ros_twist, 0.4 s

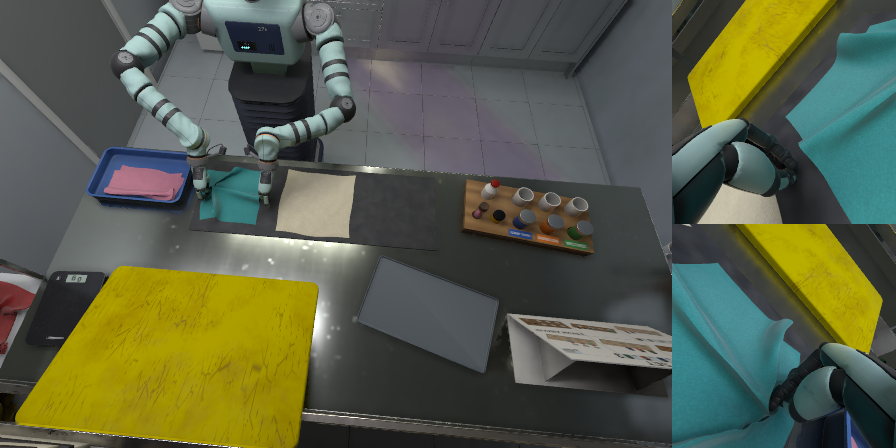R 617 -117 17, 0 0 -100, 100 -1 0, 0, tips 8 43 100, 16 27 99, 4 51 105. L 617 93 27, 0 0 -100, -100 0 0, 4, tips 10 -38 103, 17 -47 105, 3 -61 105. Base. Camera 1202 367 1055, -44 -2 -90, -9 100 1

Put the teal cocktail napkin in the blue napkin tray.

right_twist: {linear: {x: 0.000, y: 0.000, z: 0.000}, angular: {x: 0.00, y: 0.00, z: 0.00}}
right_gripper: {position: 0.000}
right_thumb: {thumb_x: 0.000, thumb_y: 0.000, thumb_z: 0.000}
right_index: {index_x: -0.001, index_y: 0.003, index_z: 0.002}
right_middle: {middle_x: 0.000, middle_y: 0.000, middle_z: 0.000}
left_twist: {linear: {x: -0.001, y: -0.016, z: 0.012}, angular: {x: 0.00, y: 0.00, z: 0.00}}
left_gripper: {position: 0.052}
left_thumb: {thumb_x: 0.001, thumb_y: 0.012, thumb_z: -0.003}
left_index: {index_x: -0.001, index_y: -0.014, index_z: -0.002}
left_middle: {middle_x: 0.000, middle_y: -0.003, middle_z: 0.000}
cmd_vel: {linear: {x: 0.000, y: 0.000}, angular: {z: 0.000}}
